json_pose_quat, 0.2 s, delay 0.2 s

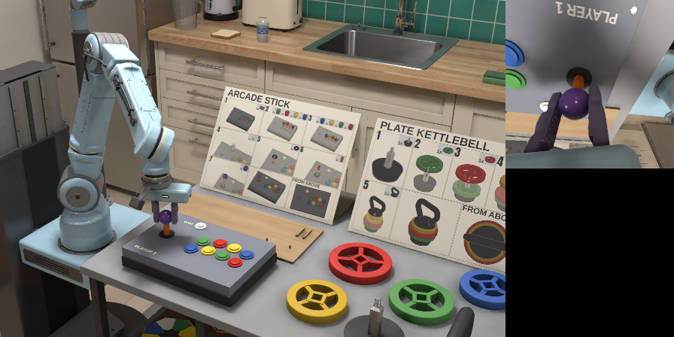R 427 -115 103, 0 0 -100, -93 -36 0, 32. Camera 1314 -1195 912, -45 77 -44, 86 51 1
{"arm": {"position": [0.427, -0.115, 0.103], "rotation": [0.000, -0.825, 0.566, 0.000], "gripper": 0.032}}

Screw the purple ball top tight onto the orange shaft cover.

{"arm": {"position": [0.427, -0.102, 0.103], "rotation": [0.000, -0.522, 0.853, 0.000], "gripper": 0.022}}
